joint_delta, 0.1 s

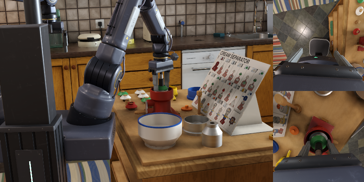R joints 13 14 -21 109 -16 48 113, 351 -424 930, 0 0 -100, -68 73 0, 57. L joints -36 18 1 95 -17 80 42, 374 50 1107, 0 0 -100, 0 -100 0, 110. Torso joints 509. Base. Camera -1197 -342 1328, 97 2 -26, 1 -100 -4

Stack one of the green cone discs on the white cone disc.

R500501500501500499500515 L500500500499500500500500 B500500500
